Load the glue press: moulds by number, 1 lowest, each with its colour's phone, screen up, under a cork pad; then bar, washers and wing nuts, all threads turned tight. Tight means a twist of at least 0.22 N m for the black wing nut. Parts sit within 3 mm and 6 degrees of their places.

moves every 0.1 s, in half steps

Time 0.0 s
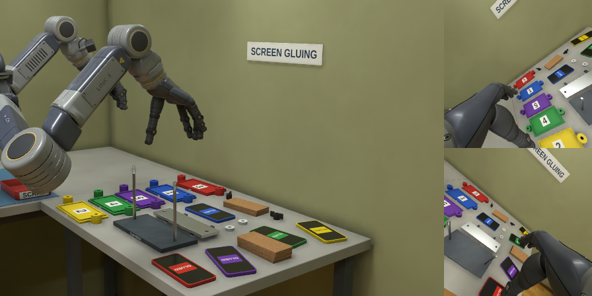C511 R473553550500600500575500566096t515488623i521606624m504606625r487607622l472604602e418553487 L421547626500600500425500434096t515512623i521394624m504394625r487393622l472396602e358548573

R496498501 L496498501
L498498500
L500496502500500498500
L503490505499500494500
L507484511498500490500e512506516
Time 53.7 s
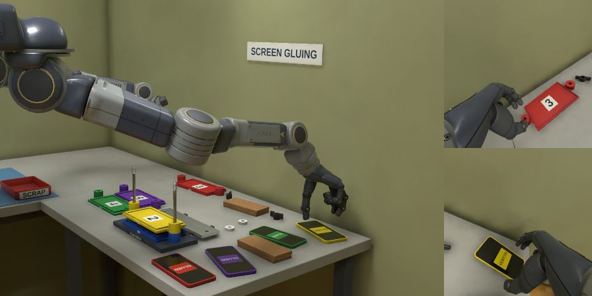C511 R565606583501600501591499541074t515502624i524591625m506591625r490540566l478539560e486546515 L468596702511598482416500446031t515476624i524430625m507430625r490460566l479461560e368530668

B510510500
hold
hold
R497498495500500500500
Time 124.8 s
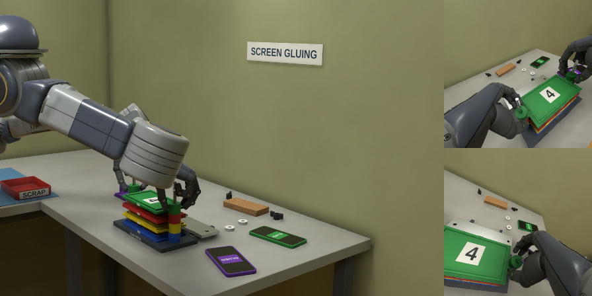C511 R475595559495599513592499540031t515523624i524570625m507570625r490541563l479539557e473544465 L444595597518590460408500460031t515476625i524430626m506430625r490460562l478461556e339570633

R498498500r500500502l500500502 L496500499r500499503l500500503
Rr500500502 Lr500500502
R498500500
Rr500499501 Lr500500501l501500501
hold
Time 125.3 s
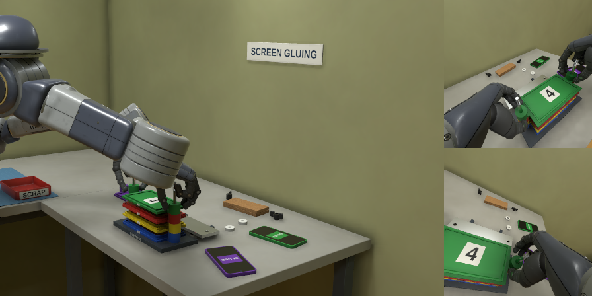C511 R475595559495599513592499540031t515523624i524570625m507570625r490540566l478539559e473544465 L444595597518590460408500460031t515476625i524430626m506430625r490460566l479461559e338570633

R498490499 L497488505
R499474496 L493470512
R502462493t500492500i500508500m500509500e506476492 L493464520504498501500t500508500i500493500m500492500
R506462490500496498500t500483500i500517500m500517500e505470486 L499468529507492504500t500516500i500484500m500484500
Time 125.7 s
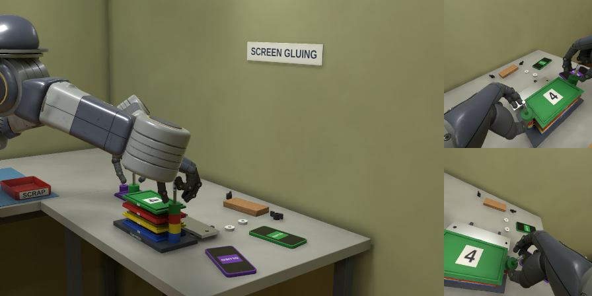C511 R475589558495599513591499541039t515520625i524574625m507574625r490540566l479539559e474542465 L443590601517591462409500459039t515480625i524426626m506426625r490460566l479461559e338567635

R517472486497490497500t500481500i500519500m500519500 L514482542510488508500m500485500
R534486479495486497500 L533502560514486509500
R552500483495484497500 L553516567517484510500e556470519
R561516498497482497500 L570524568517482510500e574468515
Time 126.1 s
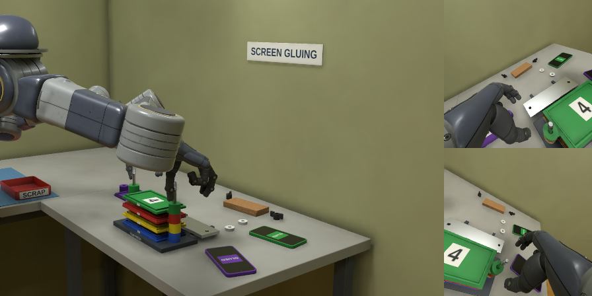C511 R484587555496600509586498550071t515504625i524590625m507590625r490540566l479539559e472536459 L452591614514595473414498449063t515492625i524414626m506414625r490460566l479461559e347561639

R566528517495482497500 L582528558517482510500e590470505
R568538535495482495500 L591528546517482512500e603470494
R566542550495480495500 L597528536517482512500e613468481
R563546557495480495500 L600528531519480510500e616468468
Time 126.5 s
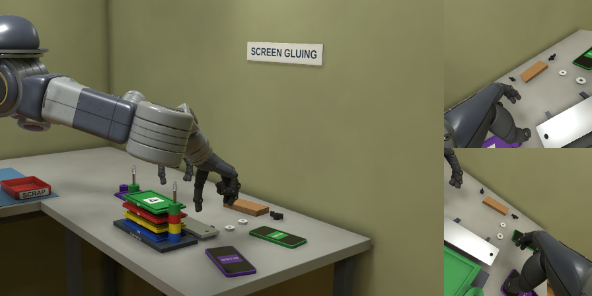C511 R499596564498600504578499563072t515503624i524590625m507590625r490540566l479539559e475536464 L472598625507599487422497438064t515492625i524414626m506414625r490460566l479461559e369554639

R557544556497482495500 L598526530519482510500e615466456
R552540553497484495500 L593526529517482510500e610466443
R540532546497486497500 L576520525516486506500
R524524533498490499500 L551512516511490503500
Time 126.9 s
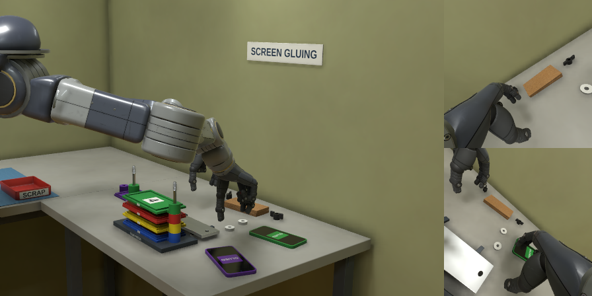C511 R510605574500600501570499571072t515503624i524590625m507590625r490540566l479539559e479537477 L491603631501600499430500429064t515492625i524414626m506414625r490460566l479461559e391547628

R511512518500496498500 L525506510507494502500
R502502508 L507504502
hold
R496498501
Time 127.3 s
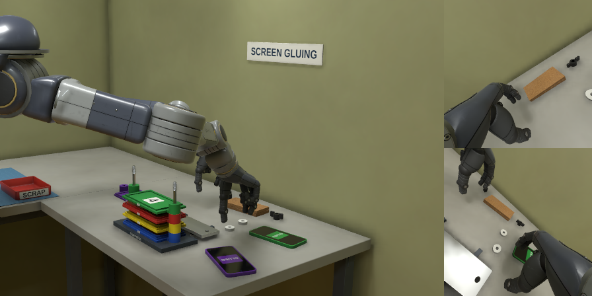C511 R511606576500600501570499572072t515503624i524590625m507590625r490540566l479539559e479538480 L493604632500600500431500428064t515492625i524414626m506414625r490460566l479461559e396546624

L498500500
hold
hold
B503497500
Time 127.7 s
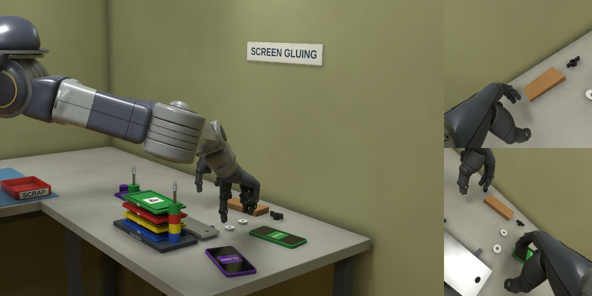C511 R511606576501600501570499572072t515503624i524590625m507590625r490540566l479539559e479538480 L494604632500600501431500428064t515492625i524414626m506414625r490460566l479461559e396546623

B512489500
R500500500500498500500 B524478501
B534470501
B537468501
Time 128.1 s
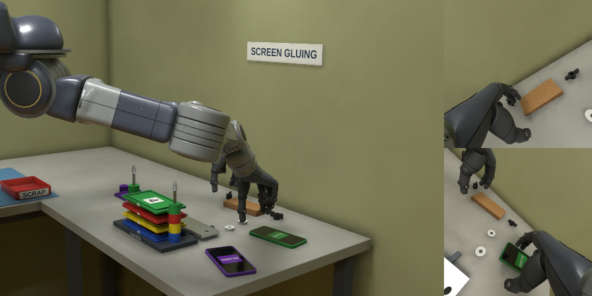C511 R526606575501600501569499573072t515503624i524590625m507590625r490540566l479539559e491538479 L508604632500600500431500427064t515492625i524414626m506414625r490460566l479461559e408546622

B533472500
B523480501
B510491501
hold
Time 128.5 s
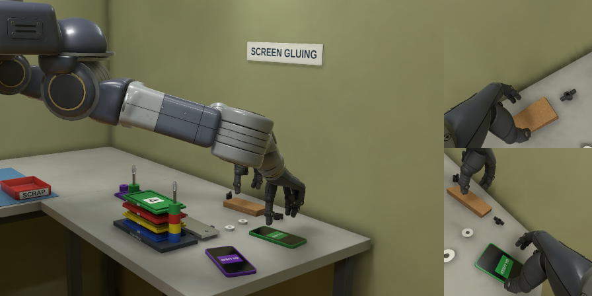C511 R538606575500600501569499573072t515503624i524590625m507590625r490540566l479539559e506538478 L520604631500600501431500427064t515492625i524414626m506414625r490460566l479461559e421546622

hold
hold
hold
hold
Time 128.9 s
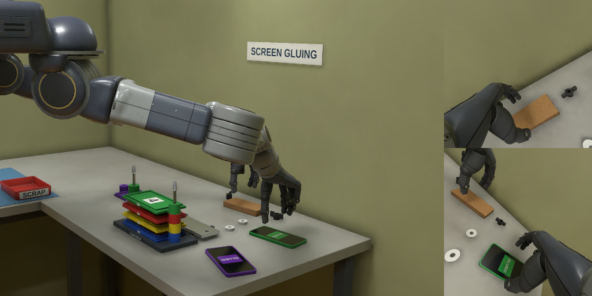C511 R536606575501600501569499573072t515503624i524590625m507590625r490540566l479539559e505538479 L518604631500600500431500427064t515492625i524414626m506414625r490460566l479461559e421546622

hold
hold
hold
hold
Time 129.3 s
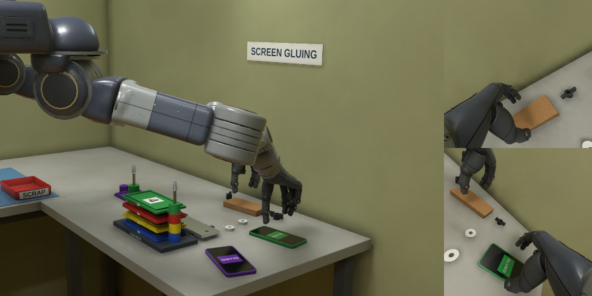C511 R536606575501600501569499573072t515503624i524590625m507590625r490540566l479539559e505538478 L519604631500600501431501427064t515492625i524414626m506414625r490460566l479461559e421546622

R500516498 L500516500
R501530498 L503530497
R501530498500502498500 L503528497
R500518498 L500518498
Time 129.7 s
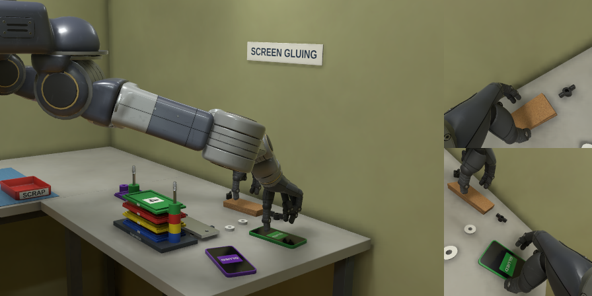C511 R537611574501600501569499572072t515503624i524590625m507590625r490540566l479539559e504541479 L520609631500600500431500427064t515492625i524414626m506414625r490460566l479461559e422548620

R498508499 L498508499
hold
L496498501500500498500
R498500500
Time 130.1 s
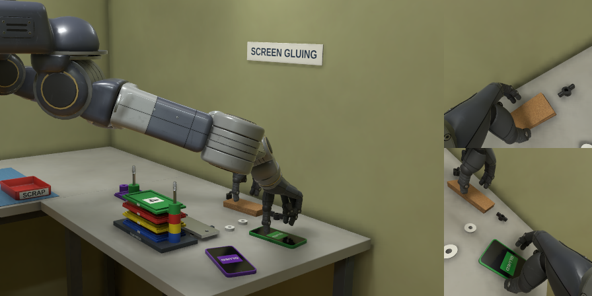C511 R537612574501600501569498572072t515503624i524590625m507590625r490540566l479539559e504542479 L520610631501600500431501427064t515492625i524414626m506414625r490460566l479461559e422548620

hold
L498500499
R498500500 L498502499
R498516499 L498514499
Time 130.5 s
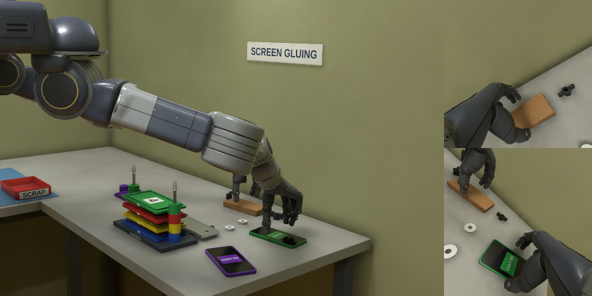C511 R537613574501600501569498572072t515503624i524590625m507590625r490540566l479539559e504542479 L520610631501600500431501427064t515492625i524414626m506414625r490460566l479461559e422549619

R498532499500500502500 L500524498
R496536501e497516511 L500524498
R498530500t500504500i500496500m500496500e498510511 L498516500t500497500i500504500m500504500
R496520501t500505500i500495500m500495500 L496510501502502500500t500496500m500505500
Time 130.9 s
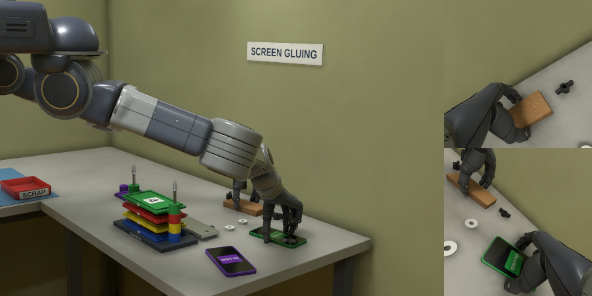C511 R538618575500600501569499572072t514502624i524588625m507590625r490540566l479539559e503545480 L520615631501600500431501427061t515491625i524416626m506416625r490460566l479461559e423550617

R495520497t501506500i500495500 L498506500t500496500i500505500m500505500
Rt501506500i500495500m500495500 L500504500500500500500t500496500i500505500m500505500
Rt501507500i500495500 Lt500496500i500505500m500505500
Ri500495500m500495501 Lt500501500i500501500m500500501
Ri500494500m500495501 Lt500496500i499501500m500501500
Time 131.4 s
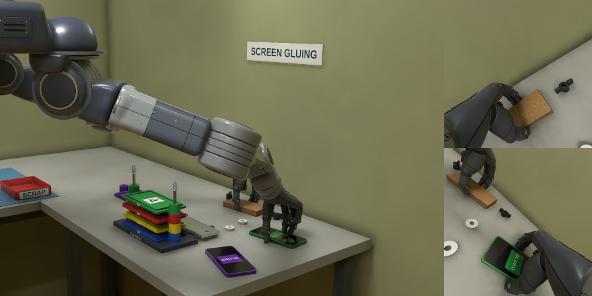C511 R537618575500600501569499572069t514502624i524585625m507587625r490540566l479539559e503545481 L520616630501600501431501428054t515489625i524420626m506420626r490460566l479461559e423551617

Lt501491499i499503499m500503499r500500497l500500498
Rt501508500i499501500m500495500 Lt501487498i499505499m500505498
Rt501503501 Lt501489499r500500497l501500497
R497518495 Lt500488499i500507500m500507499r500500497
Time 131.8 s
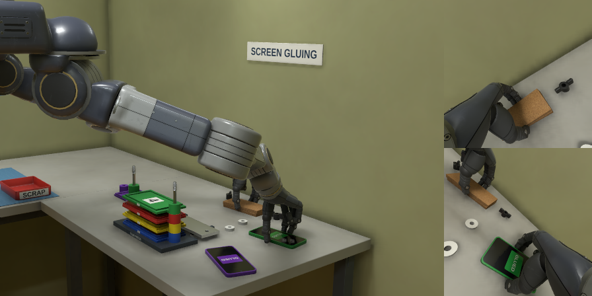C511 R537618575500600501569499572066t514503624i524583625m507585625r490540566l479539559e503545481 L520616630501600501431501428052t515487624i523420625m506420625r490460563l479461557e423551617

R497514495i500501500m500495501 L500498500r500500497l501499498
R497512495 L500496500r500500497l500500498
R497508495t501501500m500495500 L498494499r500500497l500500498
R495506495 L498492499
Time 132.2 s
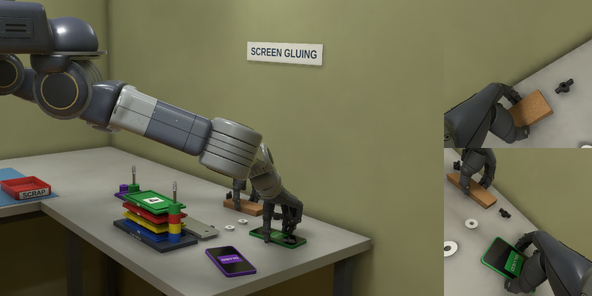C511 R538618575501600501569499572065t514503624i524584625m507583625r490540566l479539559e503545481 L520616631501600501431501428052t515488624i524421626m506421625r490460560l479460554e423551617

R495504495t501501500m499495500 L498492500r500499497l500499498
R495500495t501505500i500498500m499499500 L498492500
R497496497t501509501i500496500m499497500r500501498l500500498 L498492499
R497492497t501513500i500494500m500495499r500500497l501500497 L498488499r499499499l500499499
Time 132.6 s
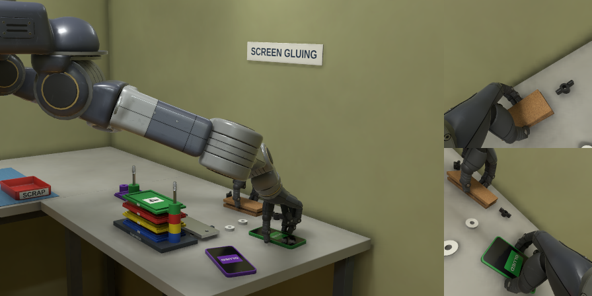C511 R537618574500600501569499572063t515505624i524583625m506582625r490540566l478539559e503545480 L520614631501600501431501428052t515488624i524421626m506421625r491459557l479459552e423550618

R498480499t500512500m500494499 L496484499
R496470501t500512500i499493500m500493499r500500497l501501498 L496480499
R496466501r500500497l501500498 L496476501r500499499l500500499
R498466500m500493499l500500498 L496476501
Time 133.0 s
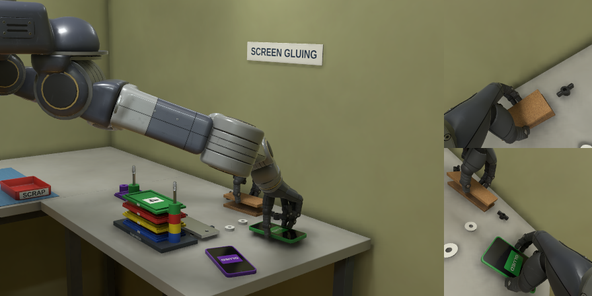C511 R537613574500600501569499572061t515506625i524582626m506582625r490540562l479540556e504543479 L520610631501600501431501428052t515488624i524421626m506421625r490458557l478458552e422549619

R498476500r500500497l500500498 L496484499
hold
Rr500501497l500501498 L498498500
hold
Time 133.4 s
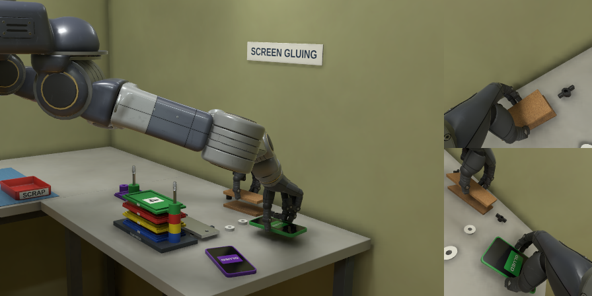C511 R537610574500600501569499572061t515505625i523582626m506582625r490540559l479540553e504542479 L520608631501600501431501428052t515488624i524421626m506421625r490458556l478459551e422549620

hold
Rt499512500r499501498l500501498
R494496499 L494496499
R481488505e503492503 L485490499
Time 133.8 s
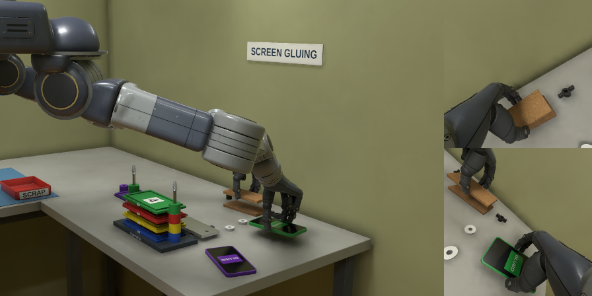C511 R537610574500600501569499572061t513505625i523582626m506582625r490542556l478542551e504542479 L520608631501600501431501428052t515488624i524421626m506421625r490458556l478459551e422549620

R462478511500502500500r500502499e503490505 L476482502500502500500e483494523
R435468520500504500500e505490511 L462470503500504500500
R415462525500504500500 L450460504500504500500
R408454526500504500500 L446456505500504500500
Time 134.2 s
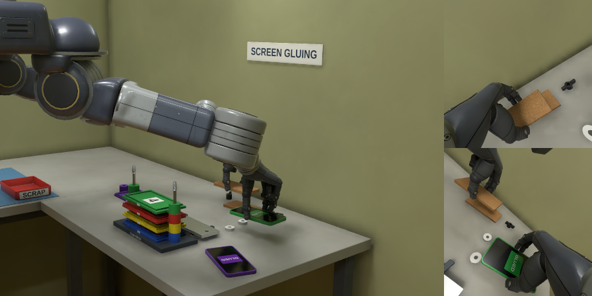C511 R522603579500600501571499570061t513505625i523582626m506582625r490543556l478542551e505540480 L511601631501600501429501429052t515488624i524421626m506421625r490458556l478459551e415548627

R409448524500504500500 L445456503500504500500
R413444521498504500500e508484535 L447458502498504500500
R414444521498504500500e509478545 L449460502498506500500
R413446523500506500500t501513500e507480554 L450458504
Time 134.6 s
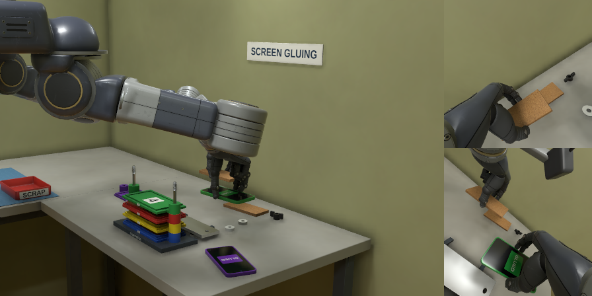C511 R504591583500600501574499568061t513505625i523582626m506582625r490543556l478542551e506537487 L500592632501600501427501432052t515488624i524421626m506421625r490458556l478459551e405548635

R411450525500506502500e504484561 L447456502500504500500
R406466527499504502500e499492572 L445456501500506500500
R404482527498504500500e493498582 L442456500500506502500
R408498518500504500500e487510573 L444458497500504502500
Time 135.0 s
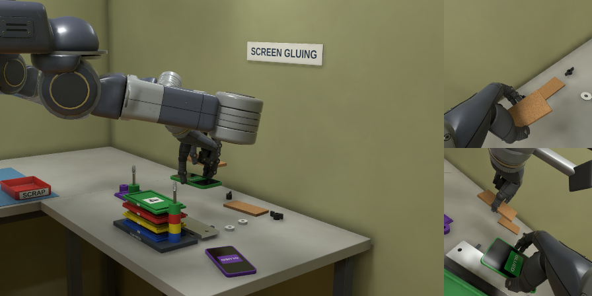C511 R483585589500600501576499565061t513505625i523582626m506582625r490543556l478542551e506535503 L488583632501600501424502435052t515488624i524421626m506421625r490458556l478459551e395546640

R417508504500504500500e485512559 L448462496500504500500
R425512481500504502500e488514536 L449464494500504500500t502488499r500499500
R436510464e492518516 L451464491499504502500
R442508456e491516513 L451464491499504502500
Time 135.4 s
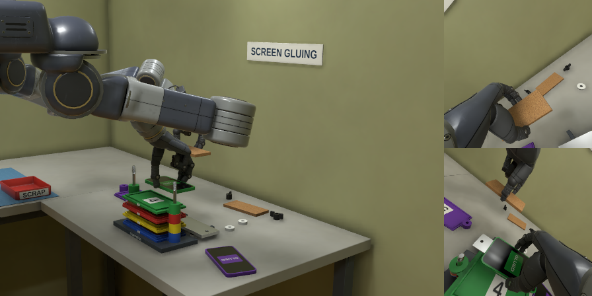C511 R468588585499600502578500563061t513505625i523582626m506582625r490543556l478542551e503538511 L477575631501600501422501437052t516488624i524421626m506421625r490457556l478459551e387544644

R447506457e491512514 L451466491500504500500
R457506467e493510512 L459472493500504500500
R472504478e496506507 L472480496
R487500487 L487490499
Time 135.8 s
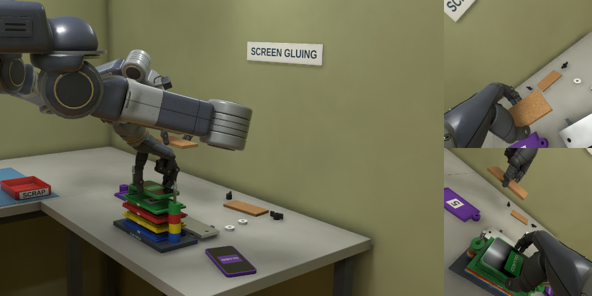C511 R460589579499600501578500563061t513505625i523582626m506582625r490543556l478542551e502540514 L470570630501600501421501439052t516488624i524421626m506421625r490457556l478459551e380543645

R494500493
L499498496
L499498496t500487499
Rt502513500
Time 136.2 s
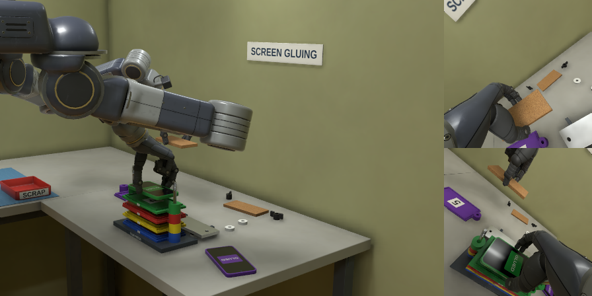C511 R460589578499600501578500563061t513505625i523582626m506582625r490543556l478542551e502541514 L470570630501600500421501439052t516488624i524421626m506421625r490457556l478459551e380543645

hold
hold
hold
hold
R501498498
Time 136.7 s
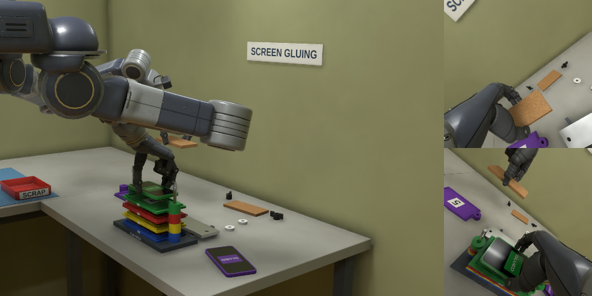C511 R460589578499600501578500563061t514505625i523582626m506581625r490543556l478542551e502541514 L470570630501600500421501439052t516488625i524421626m506421625r490457556l478459551e380543645

L500498498
hold
hold
R500512498
R501524496t500510500i500496500m500496500
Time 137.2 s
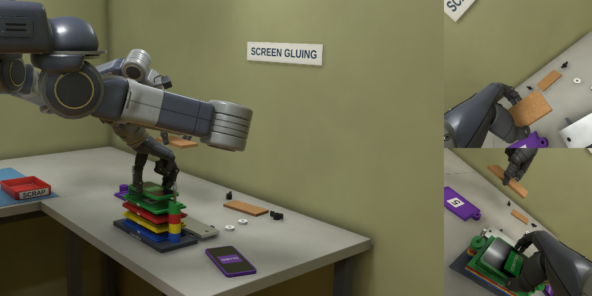C511 R460590578499600501578500563061t515505625i523582626m506581625r490543556l478542551e502541513 L470570630501600500421501439052t516488625i524421626m506421625r490457556l478459551e380543645

R501522496500502500500t500503500i500499500m500498500
R500516498t500499500i500501500m500501500 Lt499488498
Rt500498500i500502500m500502500
Rt500494500i500506500m500506500
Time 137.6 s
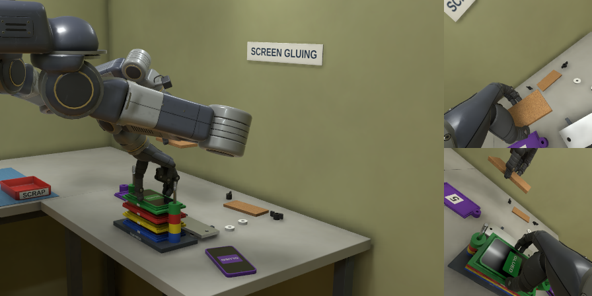C511 R460594578499600501578500562062t514505625i523582626m506582625r490543556l478542551e502543513 L470570630501600500421501439052t515488624i524421626m506421625r490457556l478459551e380543645

R500502498 L500500498
Ri500504500m500504500r500499501l500500501
Rt500501500i500503500m500504500r500498504l500499504
Rt501503500l501497504 Lt501488499
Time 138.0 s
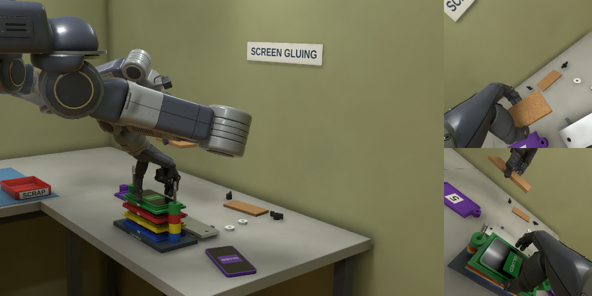C511 R461594578499600501578500562071t514501625i524588626m507588625r490542557l478541552e502543512 L470570630501600500421501439052t514488624i524421626m506421625r490457556l478459551e380543645

R497496497r500498506l500499504 L499500494
R497480497r500500504 L498512482t501490500i500504500m499505499
R501464498r500500504l500500502 L497528470t501491500e505514495
R507454494r500500502 L496534466t501492500i500503499m499504499e505514495
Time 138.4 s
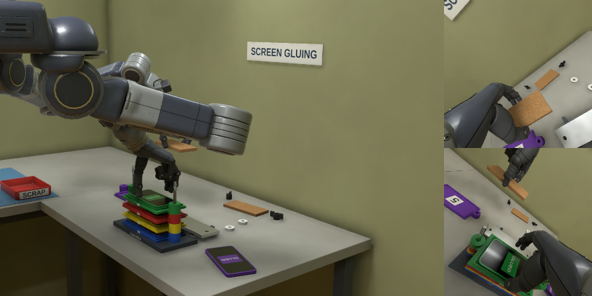C511 R461591578499600501578500562070t515504625i524589626m507589625r490541563l478540556e502542513 L470573627501600500421501439052t515488624i524421626m506421625r490457556l478459551e381545645

R516448488r500500502l500500502e513470485 L496532466m500504499l500500501
R536442477r500500502l500500502e519464458 L494528466t501493499r500500501
R552438469e521464435 L490524467t501493500i500503500
R566436466l501500501e518468420 L487520464m500503499r500501501l501500501
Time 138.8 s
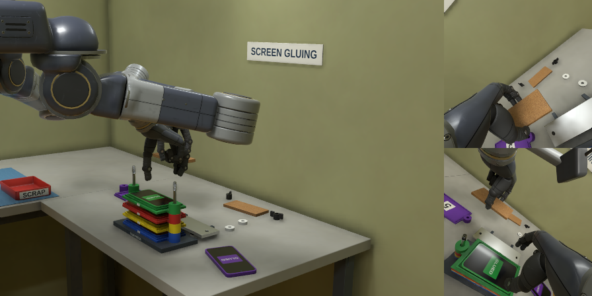C511 R468578574499600501578500562070t515504625i524589626m507589625r490541565l478540558e506535505 L468580620501600500421501439053t515488624i524421625m506421625r490457557l478459552e382548643

R574434468l501500501e512466415 L489514462
R580436473 L490514451r500501501
R582440480 L495516437
R577450494500502498500 L505516419l500501501
